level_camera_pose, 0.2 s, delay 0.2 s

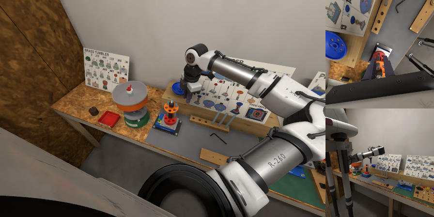R 123 429 427, 0 100 0, 29 0 -96, 21. Base. Camera 670, 0 77 64, 100 0 0
R531607357500600500529500404021 B500500500

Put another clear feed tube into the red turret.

R554614354501600500558500419024
